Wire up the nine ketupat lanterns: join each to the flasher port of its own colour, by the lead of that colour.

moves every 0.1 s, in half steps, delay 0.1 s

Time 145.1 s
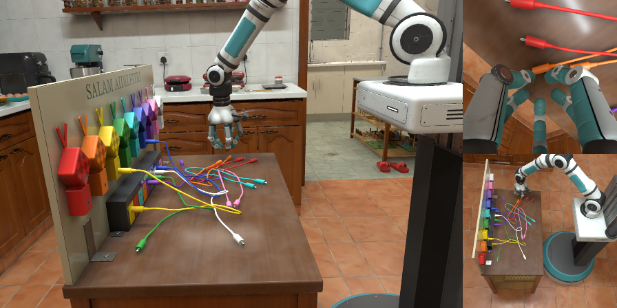C517 R492584555504599511400504507033t500476647i523492647m514520646r486520646l477493646e551449513

R508526491504498499500
R505522496
R502516499498498501500
R502510501492500502500
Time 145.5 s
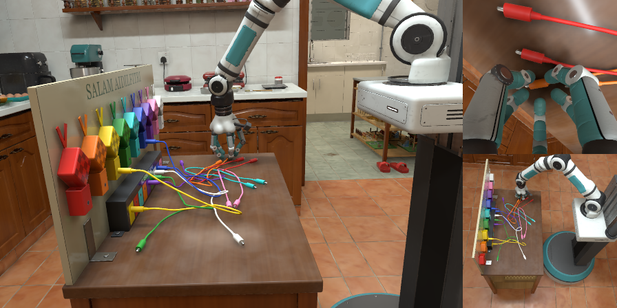C517 R493591553506599515400505505033t500476647i523492647m514520646r486520646l477493646e549451512

R503506503487500506500
R503504503487500506500
R503506503489500503500
R502504499492500502500l501500500
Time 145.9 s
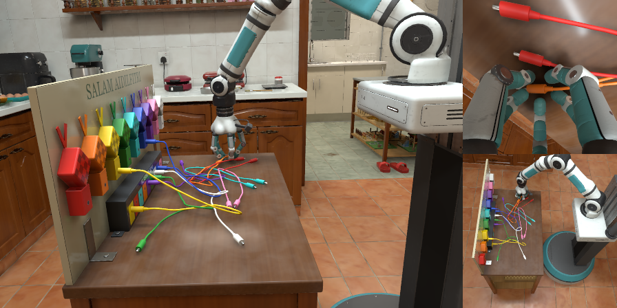C517 R494592554503600508400502505033t500476647i523492647m514520646r486520646l476493646e549452515

hold
hold
Rl502500500
hold
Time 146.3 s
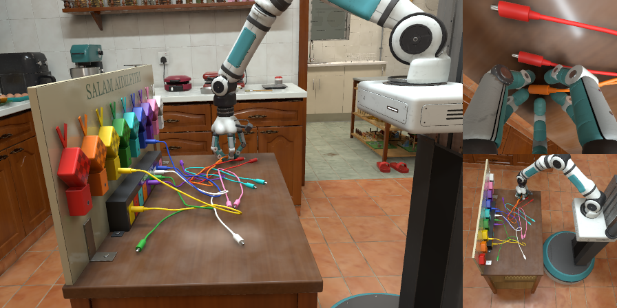C517 R493593554502600505400501505033t500476647i523492646m514520646r486520646l476493646e550453516

Rt500504499i498501500m499498500r501498500l500499500
Rt500505500i496502500m498497500r502497500l499499500
Rt500505500m498496500r503496500
R502500501t500504500i496502500m497496500
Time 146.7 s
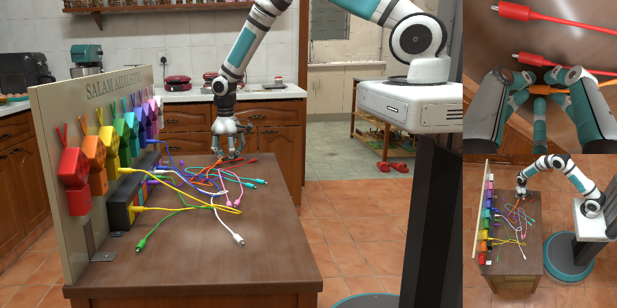C517 R494593554502600505400501505029t500479646i522493646m513519646r486519646l477492646e550453516

R503498503t500505500i496501500m497496500r503496500
Rt500505500i500499500m500501500r503496500
R503494503t500505500i501500500m501501500r503496500
R502490501t500500499r503496500
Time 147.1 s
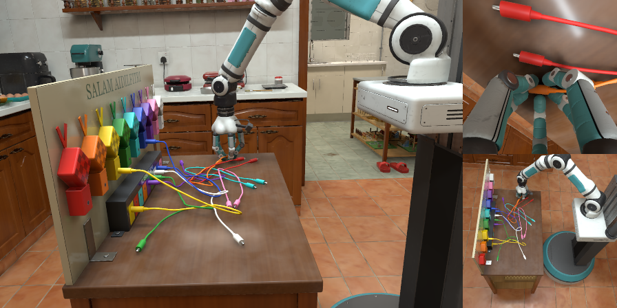C517 R494593554502600505400501505020t500484647i519494647m511516647r489515647l476492646e550453516

R502484499t500499500r503496500
R501482496r503496500
R500482492r503496499
R497484490r504495500
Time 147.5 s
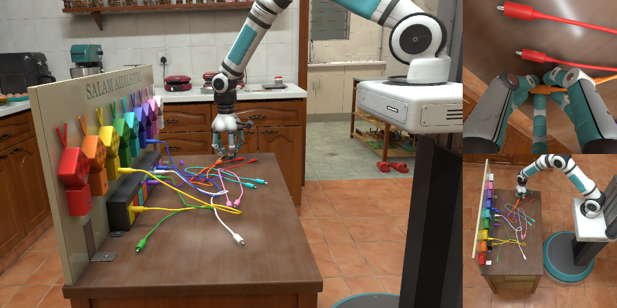C517 R494590554502600505400501505018t500484647i520494647m513518647r492511647l476492646e551451516

R497484489t500504498i495502497m497495497r503496497l504502498
R498482486t500507496i490503495m494492495r505493494l508503496
R498480486t500509495i488504494m493490494r506491492l510504495
R497480489t500508496i490504496m495492496r507492493l507502497
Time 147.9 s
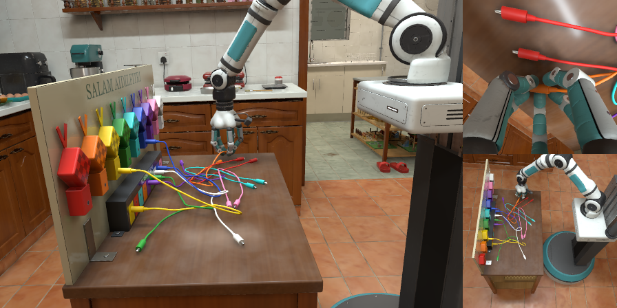C517 R493587552502600505400501505014t500485646i519494646m511516646r493509647l479493645e551449514

R498482492i494505497m497493497r507492494
R501488496
hold
hold
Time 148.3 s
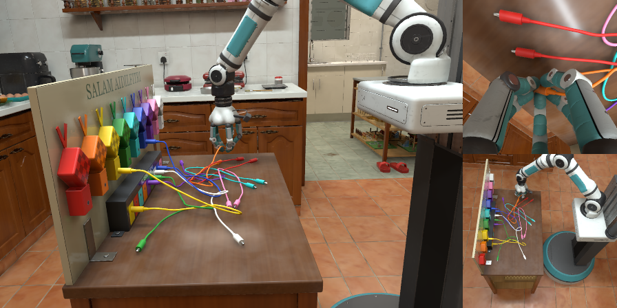C517 R492584550502600505400501505011t500487646i516493645m509514645r494509646l484494643e552447512

R501496496
R498494492t500514492i484510489m492484490r512481485l512505493
R498494492t500524482i470514475m484473476r520470469l526509480
R500494492t500530475i463517464m479467465r524465456l533511470
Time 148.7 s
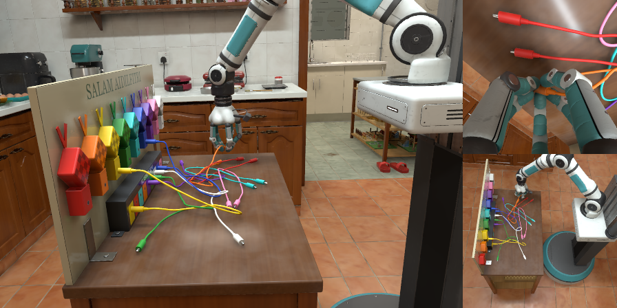C517 R492583549502600505400501505010t500487645i515493645m509514645r494509646l484495643e552447512

R499494490m480468467l533511469
R497492490t500525481i471516474m485473476r520468465l528508476
R497492490t500520486i477515481m489477483r516472474l523506482
R500494492i477516480m490477483
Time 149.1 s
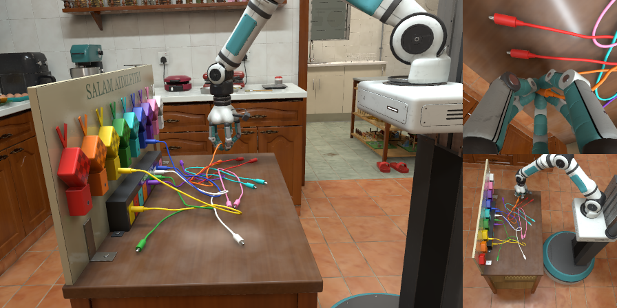C517 R491582547502600505400501505007t500489644i513493644m506512643r495508645l485496643e552446510

R501496496r516471473
hold
Ri477517480l524506481
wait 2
R503498503504500499500t499520486i477518480m491477483r515470472l524506480
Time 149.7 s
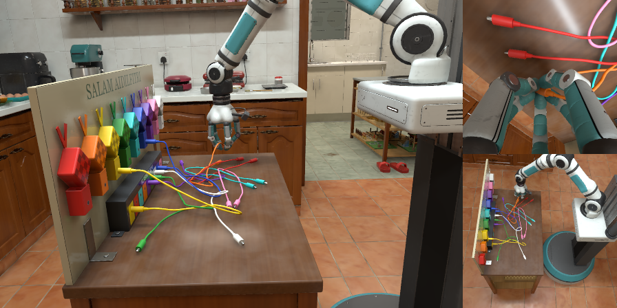C517 R491582546502600505400501505007t500488644i513493644m507512643r495508645l485496643e552445510

R505498509510500497500
R509502516519500492500
R511508524526502490500t499520486i478519480m491477484
R512520526528502489500
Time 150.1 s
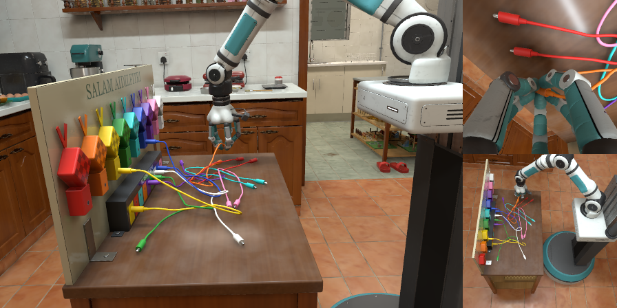C517 R492582549505599512400504505007t500488644i513493644m507512643r495508645l485496643e551446509

R512530526527500492500t499522485i476520478m490475482r516468470l527507477
R508530519519500494500t499523483i474520476m489473480r517467467l528508475
R505522509511500497500t499523483
R503514503t499523483i474521476m490473480
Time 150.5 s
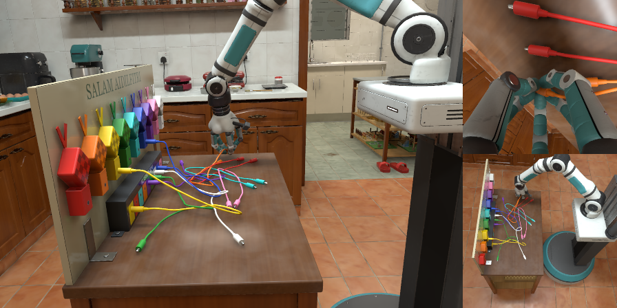C517 R494588554511595529401509507007t500488644i514493644m507512644r495508645l486496643e547450508

R502508501
R502502501t499523483r516467467l529508474
Rt499523483
Rt499523483i474522476
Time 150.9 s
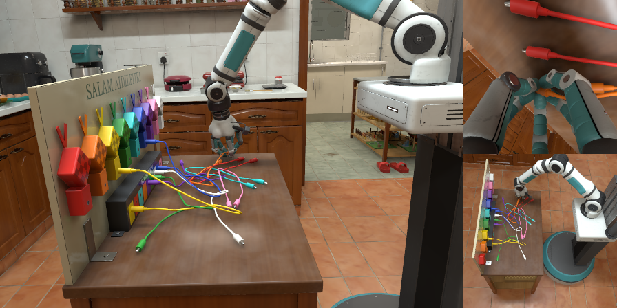C517 R494590555512594532401510507007t500488644i514493644m507512644r495508645l486496643e546452508

Rt499523483m491473480
Rt499518488i477515481m490481486r515475477l523506481
R502498501501498498500t500506496i492506495m497492496r504489493l509502494
R503498503t500499500i500501500m500499500r500499500l499500500
R503498503i501500500m501500500r499500500
R503498503l499500500
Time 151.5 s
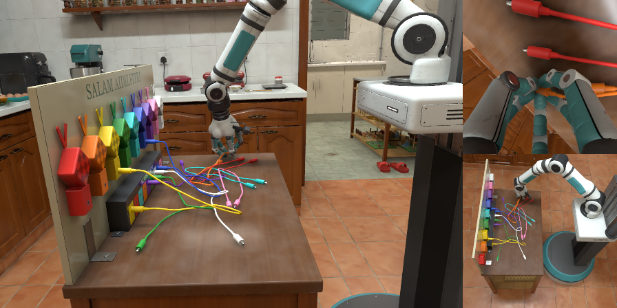C517 R494590555513594532401511506010t500487645i514492645m507513644r494509646l485495643e546453508

Rt500500499i500501499m501500499r500500499l499500500
R502496501t500498499i502501499m502501499r499502499l497499500
R502486501t500491500i508500500m506505500r494507499l492497501
R502478501t500484502i514499501m510510501r488515500l487495503
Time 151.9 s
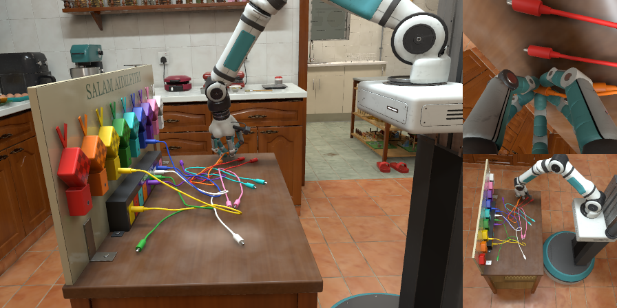C517 R494590556513594532401511506013t500485644i516492645m508515644r493511645l484495643e546452508

R502482501t500484502i517497501m512514502r488515501l484494503
Rt500487502r490513502l485495503
Ri507498501m505506501l491497501
Ri502499501m501501501
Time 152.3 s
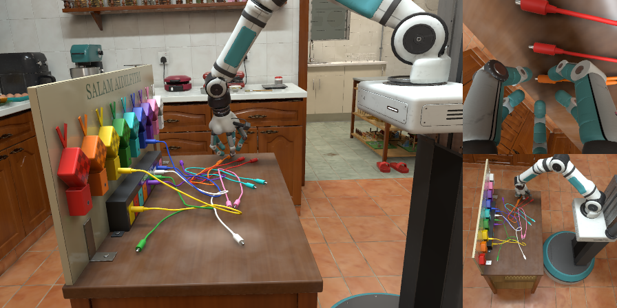C517 R495587556513594532401511506048t500468646i532490646m519527646r482525646l468490646e547451508

Rt500499500r499501500l499500500
R499494498496500501500t500504499i498500500m499498500r502497500l503501500
R494486500487500506500t500506500i495502500m497496500r504494500l507502500
R488480502481500508500i492503500m495493500r506492500l510503500
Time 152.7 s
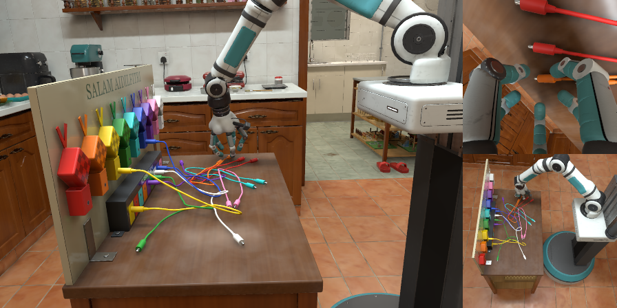C517 R494587556512594531401511506053t500466647i534489646m521528647r480528647l465489646e547450508

R487478504478500509500t500504500i491503500m497496500r503496500l510503500
R486478502478500509500t500505500i495501500m497496500r503496500l505502500
R486478502478502509500t500503500r501499500
R490482501481500508500t500507497i491503496m493491496r507491496l509503496
